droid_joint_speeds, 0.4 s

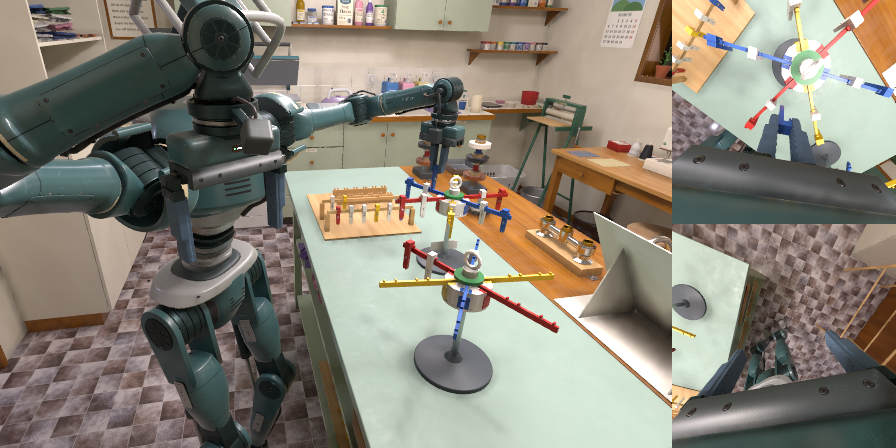R joints 147 70 -112 110 -60 114 -117, 331 -344 1291, -1 0 -100, -35 -94 0, 110. L joints 93 71 -76 92 -88 108 90, 442 428 1163, 0 1 -100, 93 -38 0, 16. Torso joints 494. Base. Camera 602 -693 1511, -34 83 -44, 92 39 3

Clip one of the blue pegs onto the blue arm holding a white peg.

[0.00, 0.00, 0.00, -0.01, 0.00, 0.00, 0.00, 0.00, 0.02, -0.74, -0.04, -0.32, -0.04, -0.04, 0.87, 1.00, -0.003, 0.000, 0.000, 0.000]
